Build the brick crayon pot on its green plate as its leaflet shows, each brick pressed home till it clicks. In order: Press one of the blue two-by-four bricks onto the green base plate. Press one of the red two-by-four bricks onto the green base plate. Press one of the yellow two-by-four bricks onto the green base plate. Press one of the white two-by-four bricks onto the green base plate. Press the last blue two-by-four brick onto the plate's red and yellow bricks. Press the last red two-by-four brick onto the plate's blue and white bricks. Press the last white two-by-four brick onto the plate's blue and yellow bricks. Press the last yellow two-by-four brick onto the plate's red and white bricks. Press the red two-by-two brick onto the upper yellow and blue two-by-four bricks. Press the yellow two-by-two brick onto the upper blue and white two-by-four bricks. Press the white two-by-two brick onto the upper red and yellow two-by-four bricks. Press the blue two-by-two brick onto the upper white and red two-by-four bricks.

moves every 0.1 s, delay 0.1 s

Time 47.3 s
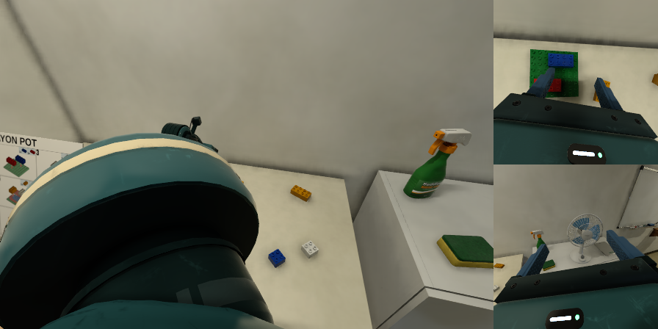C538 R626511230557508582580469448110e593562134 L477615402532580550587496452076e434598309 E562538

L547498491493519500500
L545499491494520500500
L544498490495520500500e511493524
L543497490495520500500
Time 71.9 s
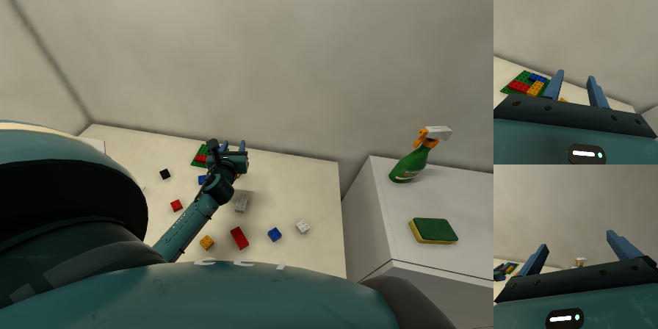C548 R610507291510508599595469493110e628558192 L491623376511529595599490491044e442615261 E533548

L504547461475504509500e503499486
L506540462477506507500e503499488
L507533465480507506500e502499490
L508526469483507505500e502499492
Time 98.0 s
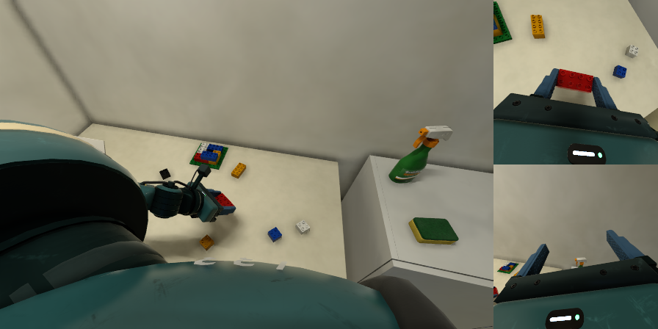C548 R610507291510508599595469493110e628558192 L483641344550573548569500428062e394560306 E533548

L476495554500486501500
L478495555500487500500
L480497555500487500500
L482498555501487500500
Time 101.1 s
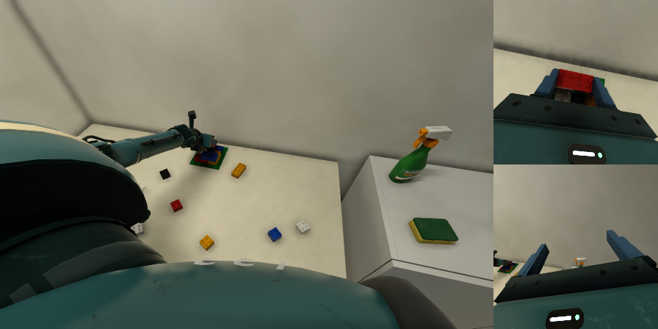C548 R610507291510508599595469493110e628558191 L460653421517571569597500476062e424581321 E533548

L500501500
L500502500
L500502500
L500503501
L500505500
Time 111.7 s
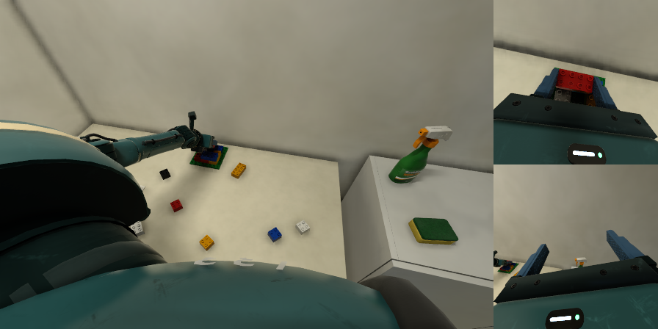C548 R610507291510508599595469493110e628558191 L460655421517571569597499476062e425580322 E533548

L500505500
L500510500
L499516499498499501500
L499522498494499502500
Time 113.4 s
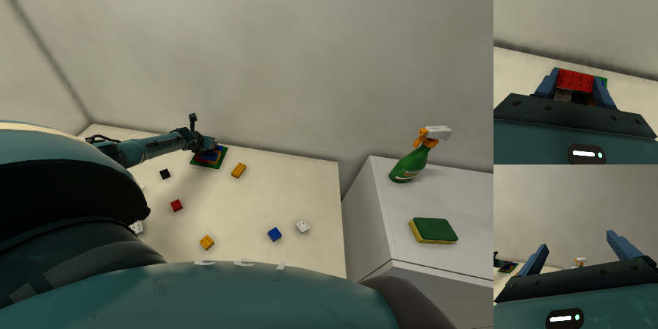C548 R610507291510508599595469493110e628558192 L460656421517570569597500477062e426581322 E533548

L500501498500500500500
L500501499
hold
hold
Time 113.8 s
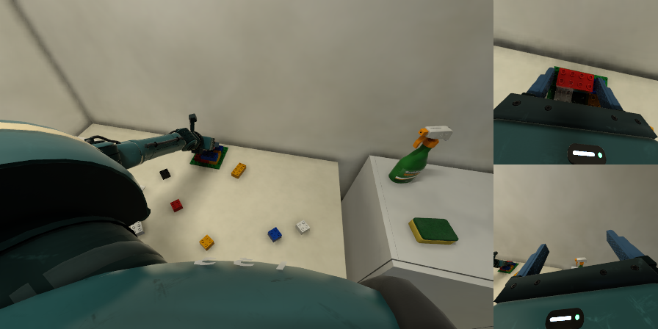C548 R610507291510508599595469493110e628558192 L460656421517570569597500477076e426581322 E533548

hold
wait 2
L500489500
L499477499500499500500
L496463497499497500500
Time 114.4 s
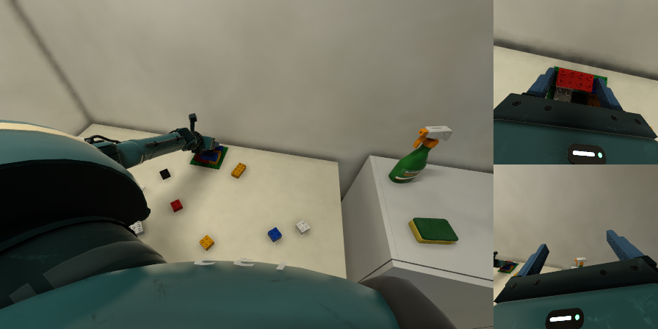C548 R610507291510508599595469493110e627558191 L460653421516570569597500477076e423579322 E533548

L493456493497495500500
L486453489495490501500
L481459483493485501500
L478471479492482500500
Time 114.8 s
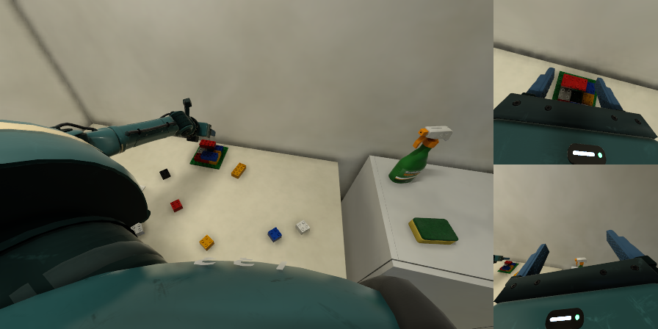C548 R610507291510508599595469493110e628558191 L456636417508573567599500488076e412569320 E533548

L476482476491482500500
L475489475491481500500
L475493473491481499500
L475494470492481498500
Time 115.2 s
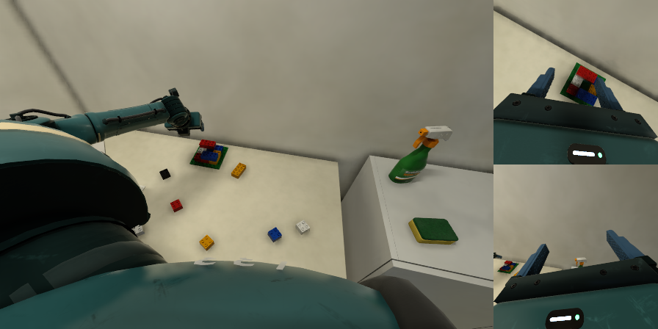C548 R610507291510508599595469493110e628558191 L447629408494580560599500510076e407564319 E533548

L474494467492481498500
L472495461493481498500
L470496455494481498500
L470499449495483498500
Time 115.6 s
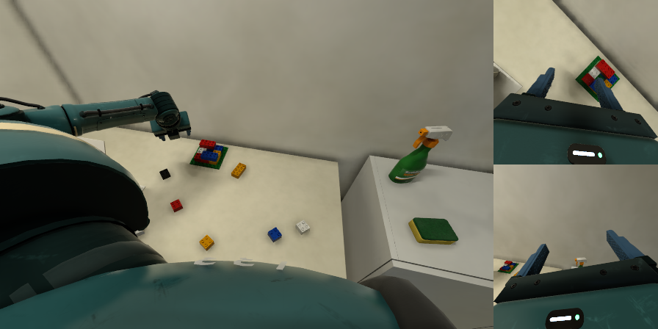C548 R610507291510508599595469493110e627558191 L435626392480586547592500540076e397551313 E533548

L472503447497485499500
L475507446498489500500
L477511446500492500500
L479515446502496502500
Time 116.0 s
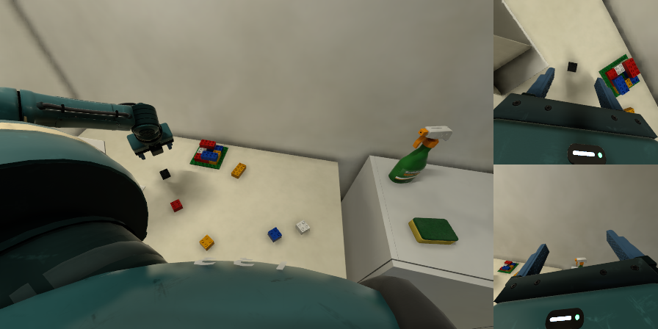C548 R610507291510508599595469493110e628558191 L424627371473588540583500556076e393533309 E533548

L481519446503498503500
L485522448504501504500
L486524449506504505500
L489527450507506505500
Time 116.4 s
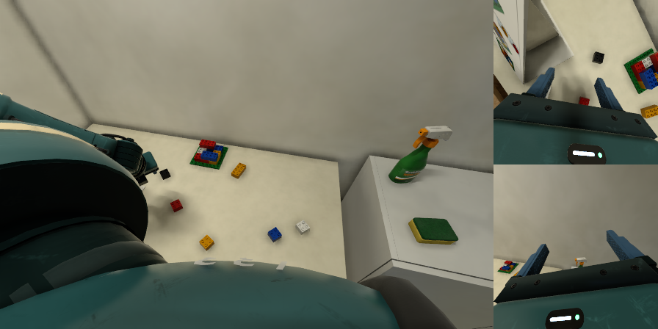C548 R610507291510508599595469493110e627558191 L417635349469584545582500557076e393529308 E533548

L491528454507507504500
L494527462506507504500
L496524471505506503500
L498521482503503502500
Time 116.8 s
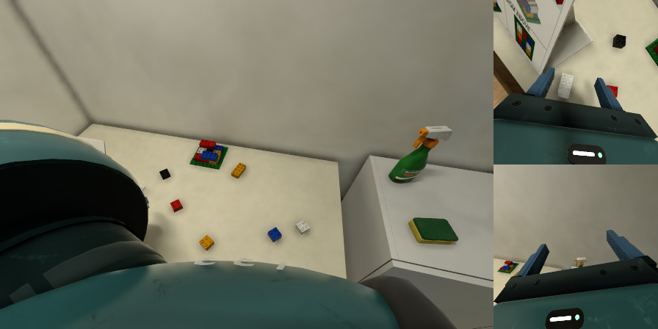C548 R610507291509508599595469493110e628558191 L414646331469577555587500549076e392541308 E533548

L498517491502502501500
L499510497
hold
hold
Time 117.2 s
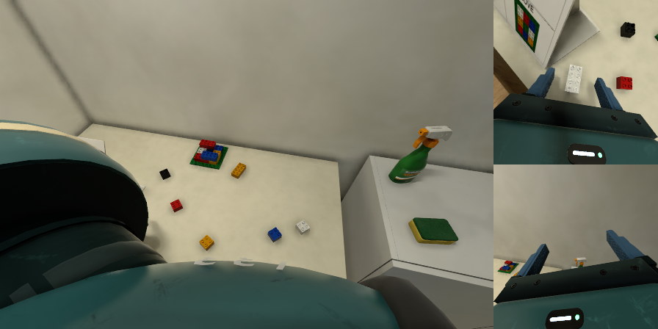C548 R610507291510508599595469493110e628558191 L414651327470576558589500546076e392546307 E533548

L500500500
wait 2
L501507499500500500478
L502514499
L502520499
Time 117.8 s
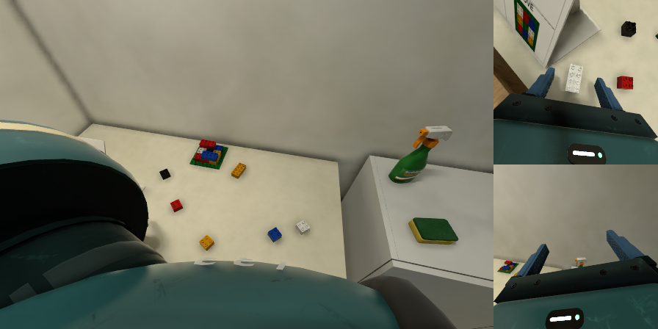C548 R610507291510508599595469493110e627558191 L414653327470576558589500546070e392549307 E533548

L501521500
L501518500
L500511500
L500505500
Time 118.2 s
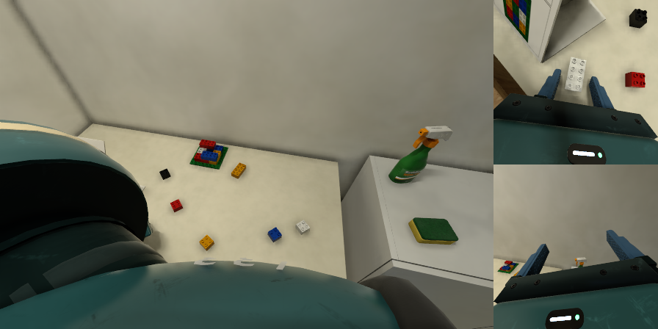C548 R610507291510508599595469493110e628558191 L414661327470576558589500546054e393556306 E533548

L500502500
hold
hold
L500500500
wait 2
L500500500500500500460
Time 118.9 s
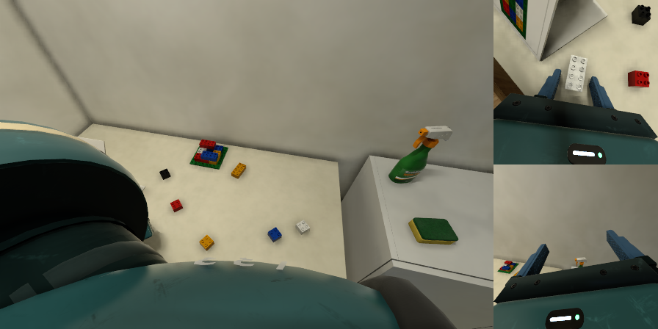C548 R610507291510508599595469493110e628558191 L414662327470576558589500546054e393556305 E533548

L500500500500500500460
L500500500500500500460
L500500500500500500460
L500500500500500500466
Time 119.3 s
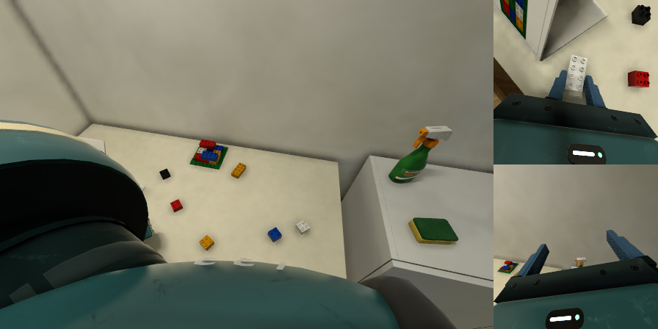C548 R610507291510508599595469493110e628558191 L414662327470576558589500546031e393556305 E533548

hold
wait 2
L500490500
L502478503500501500500
L506466511500502500500
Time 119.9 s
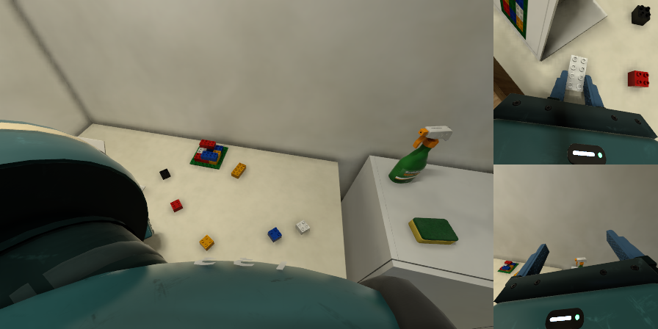C548 R610507291510508599595469493110e628558191 L415659327470576558589500546030e393553306 E533548

L512461520500504500500
L519468533500508500500
L526480544500511500500
L530490550500512500500
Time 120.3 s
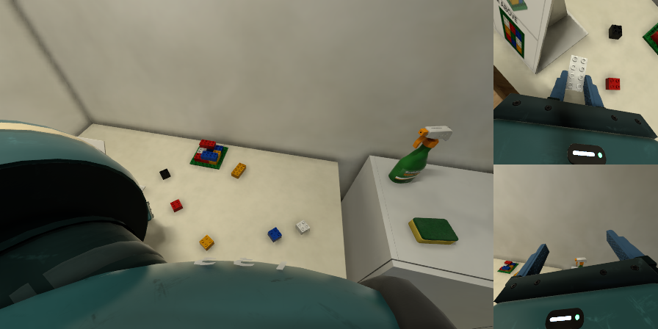C548 R610507291510508599595469493110e627558192 L420646337475576560592500539030e392542308 E533548

L531494551500512500500
L533495551500512500500
L533494550500512499500
L533494550501513499500
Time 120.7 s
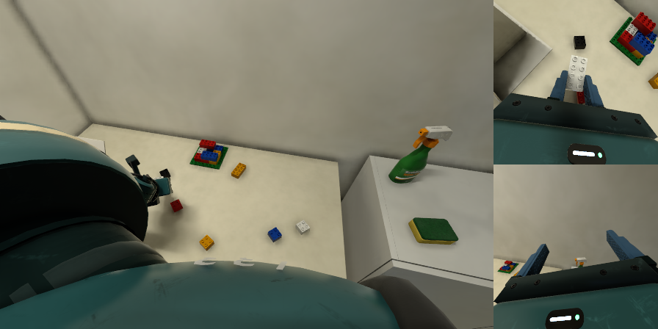C548 R610507291510508599595469493110e628558191 L433643358485576564597501522030e394546310 E533548

L533494550501513499500
L534495549500512500500
L535496548500512500500
L535497548500513500500
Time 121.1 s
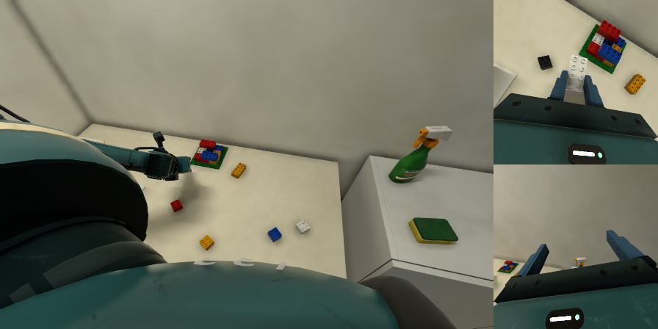C548 R610507291510508599595469493110e628558191 L447641379497576565600500505030e398556313 E533548

L535498548501513500500
L535499547501513500500
L534502544500512500500
L529506538500510500500
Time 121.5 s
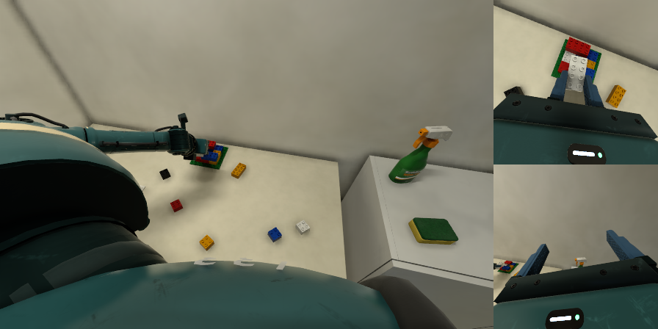C548 R610507291510508599595469493110e628558191 L461640399509575565599500487030e409567319 E533548

L523511529500508500500
L515514518501505500500
L507515509501503500500
L502510503500501500500
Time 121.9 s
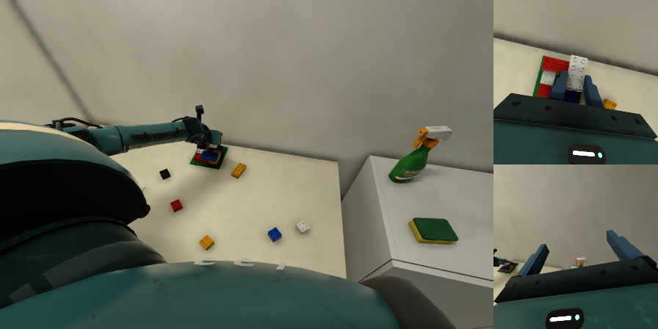C548 R610507291510508599595469493110e627558191 L470645410515575564597500477030e418573323 E533548

L500504500
hold
L499501499
hold
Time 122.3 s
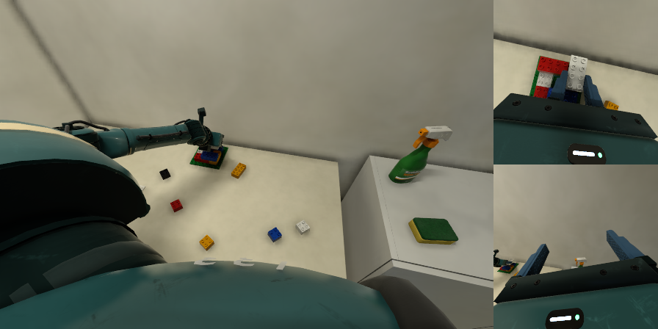C548 R610507291510508599595469493110e628558191 L470646411515576564597500477030e418573323 E533548

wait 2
L500502500
L501504501
L501507500
L501509500
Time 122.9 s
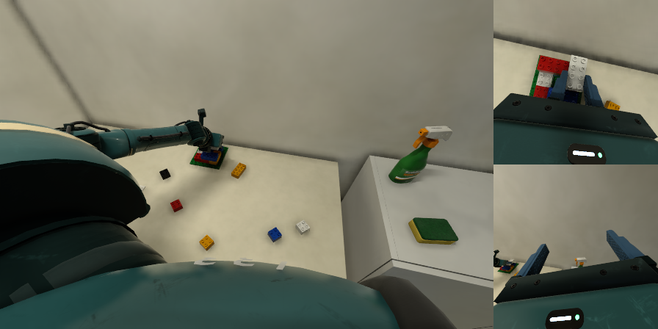C548 R610507291510508599595469493110e628558191 L470648411515576564597500477030e419574323 E533548

L500513499
L499513500
L499511499
L498508499
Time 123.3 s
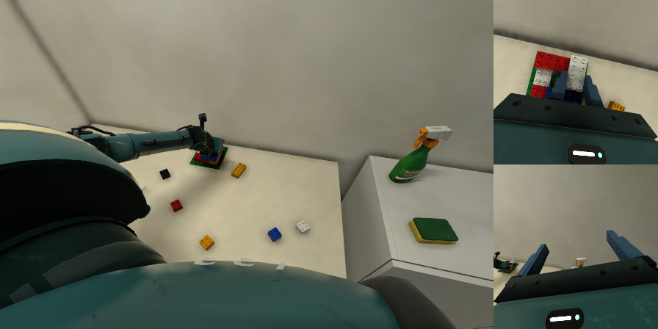C548 R610507291510508599595469493110e628558191 L470653411515576564597500477030e421576323 E533548

L499506499
L499504500
L500504500
L500504500
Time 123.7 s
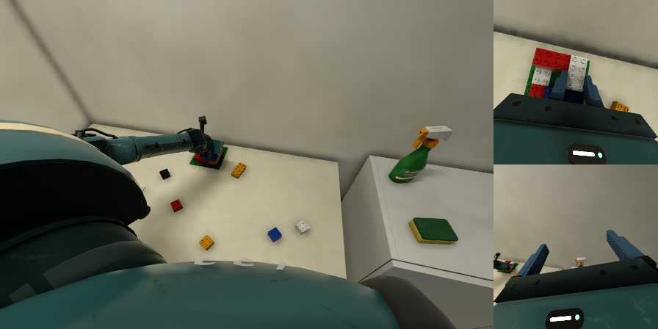C548 R610507291510508599595469493110e628558192 L470655411516575564597500477030e422577323 E533548

L500509499499499501500
L500515499497500501500
L500520499495500501500
L500524499494500501500
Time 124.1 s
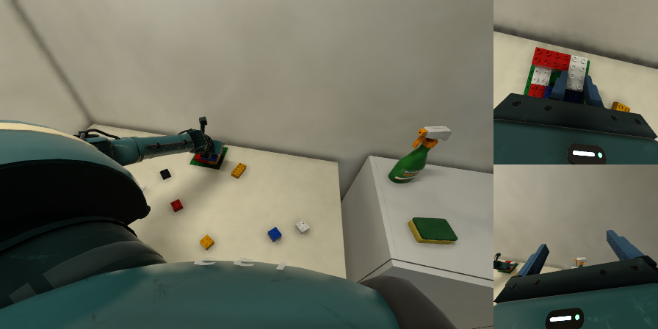C548 R610507291510507599595469493110e627558192 L470656412515576563597500477030e424578324 E533548

L499522498492500502500
L499522498491500502500
L499522498492500502500
L499520497493500502500
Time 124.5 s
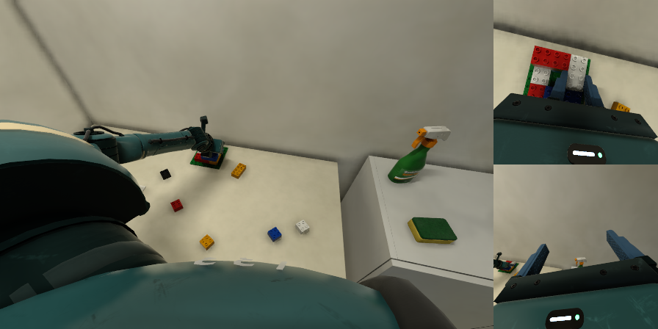C548 R610507291510507599595469493110e627558193 L470656413515579560597500477030e425577326 E533548

L499512497496500501500
L499505497499500501500
L500503497500500500500
hold
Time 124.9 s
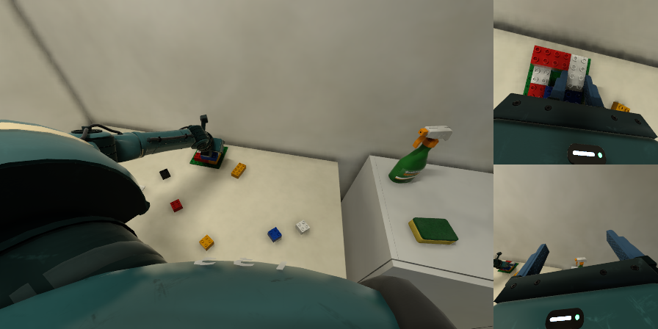C548 R610507291510508599595469493110e628558191 L470656411514580559597500477030e424576325 E533548

hold
hold
L500502499500500500515
L499501499500500500514
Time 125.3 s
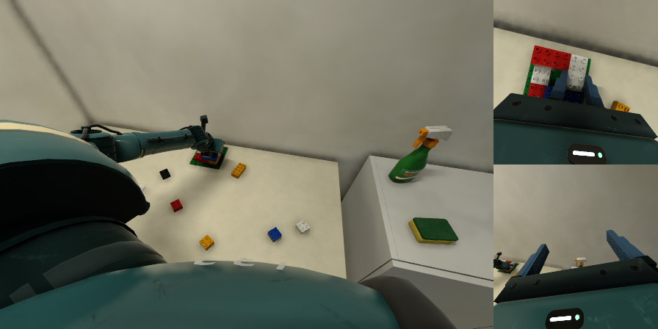C548 R610507291510508599595469493110e628558192 L470656410514580559597500477033e424576325 E533548

hold
hold
hold
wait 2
L501491500500500500511
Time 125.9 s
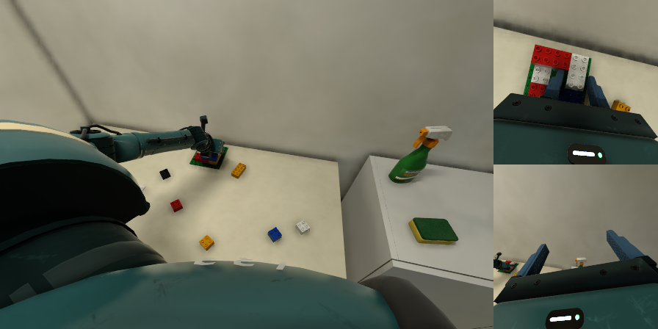C548 R610507291510508599595469493110e628558191 L470656410514580559597500477044e424576324 E533548

L502480499500501500500
L508468496501502500500
L516465490502505500500
L530473482504509499500
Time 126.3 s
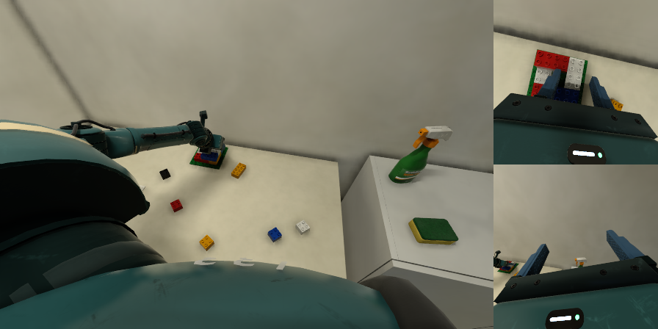C548 R610507291510508599595469493110e628558191 L472647409515579559597500475055e419571324 E533548

L540486475506512498500
L545499470507514497500
L543506471506513497500
L534515478504510498500
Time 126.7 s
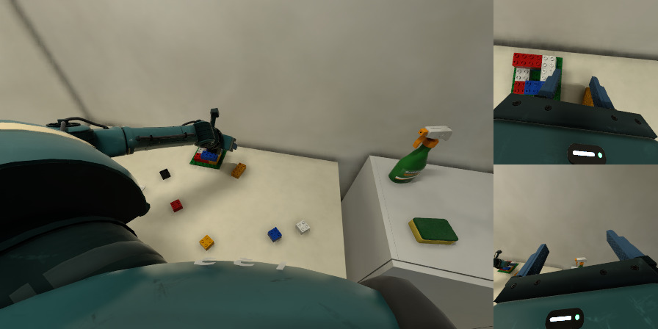C548 R610507291510508599595469493110e627558191 L488642399528573562591500459055e418573323 E533548

L523521486503507498500
L510522493
L504517497
L500510499
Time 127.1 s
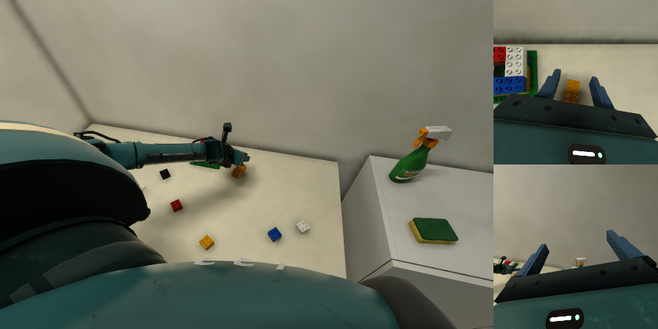C548 R610507291510508599595469493110e628558191 L496650394534570562588500452055e421579321 E533548

hold
hold
L500500500
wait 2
L500507500500501500500
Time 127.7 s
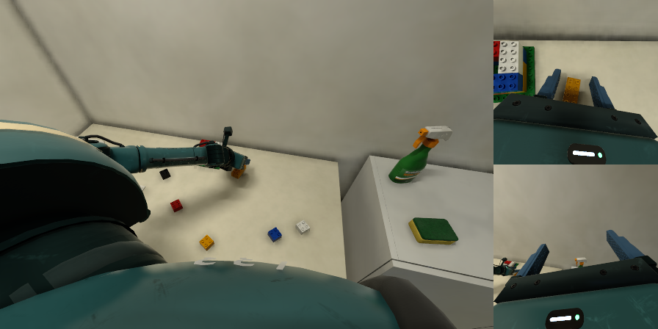C548 R610507291510508599595469493110e628558191 L496651393534570562588500452055e422579321 E533548

L501514499
L501521498
L500522499
L499518499
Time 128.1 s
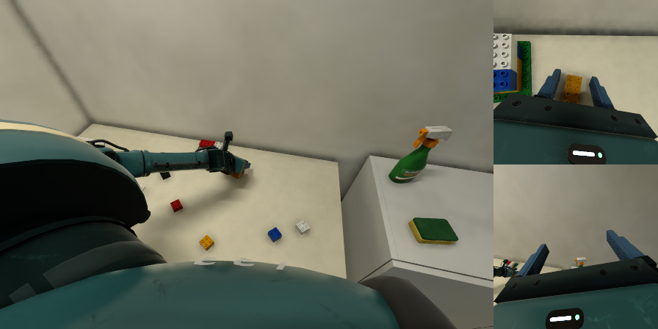C548 R610507291510508599595469493110e627558191 L496659393535570562587500451055e425583320 E533548

L500511500
L500506500
hold
hold
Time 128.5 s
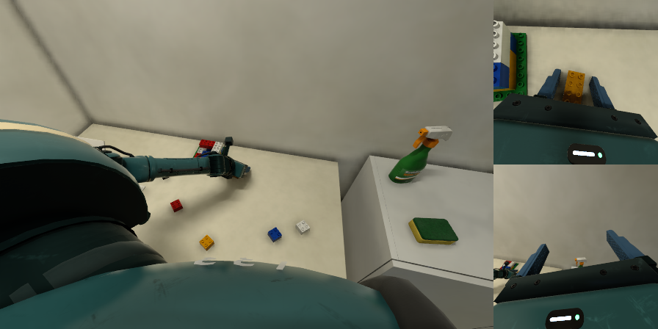C548 R610507291510508599595469493110e628558191 L496662393535570562587500451055e426585319 E533548

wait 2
L500500500500500500460
L500500500500500500460
L500500500500500500460
L500500500500500500460
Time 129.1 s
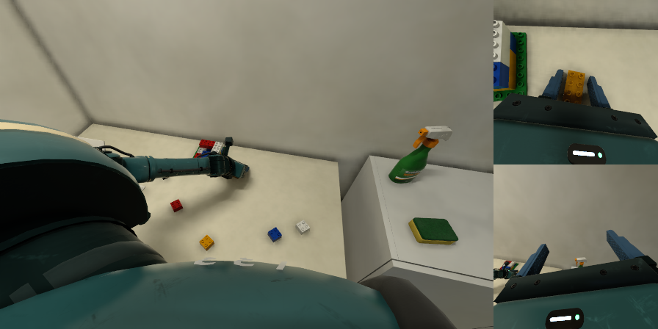C548 R610507291510508599595469493110e628558191 L496662393535570562587500451037e426585319 E533548

L500500500500500500463
hold
hold
hold
L500491500
